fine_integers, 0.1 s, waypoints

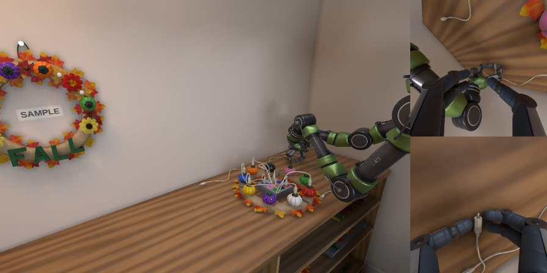R 708 -103 3, 9 26 -96, 30 91 27, 20, tips 0 -18 127, 12 19 131, -12 19 131. L 595 10 176, 17 -73 -67, 62 61 -50, 30, tips 0 24 145, 12 -23 147, -12 -23 147. Base. Camera -89 1071 630, 81 -50 -31, -53 -85 -3
70848,-10307,273,4807,30291,4235,1983,0,-1814,12695,1152,1873,13071,-1151,1885,13070,59458,1012,17603,7548,24279,-9795,3020,0,2428,14533,1151,-2313,14650,-1152,-2291,14658,0,0,0

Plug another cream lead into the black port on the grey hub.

70809,-10415,88,4845,30310,4249,2944,0,-2776,13213,1151,1972,13060,-1151,1937,13060,59581,977,17496,7575,24298,-9793,2996,0,2453,14540,1152,-2335,14673,-1151,-2249,14665,-7,9,-14
